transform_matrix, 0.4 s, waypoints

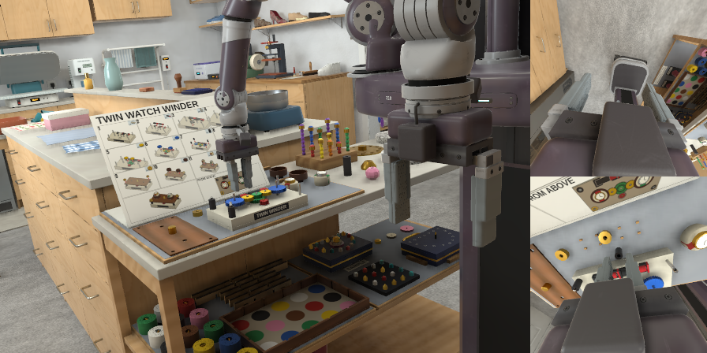R 208 -528 66, 0 0 -100, -99 14 0, 26. L 405 175 195, 0 0 -100, 0 -100 0, 94. Base. Camera 842 469 401, -56 -79 -26, -79 60 -10
right matrix: -0.136 -0.991 0.001 0.208 -0.991 0.136 -0.003 -0.528 0.003 -0.001 -1.000 0.066; gripper: 0.026
left matrix: 1.000 0.000 -0.002 0.405 0.000 -1.000 0.001 0.175 -0.002 -0.001 -1.000 0.195; gripper: 0.094
base: 0.000 0.000 0.000

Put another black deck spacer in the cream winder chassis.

right matrix: -0.137 -0.991 0.000 0.209 -0.991 0.137 -0.003 -0.529 0.003 -0.001 -1.000 0.032
left matrix: 1.000 0.000 -0.001 0.405 0.000 -1.000 0.000 0.175 -0.001 0.000 -1.000 0.195
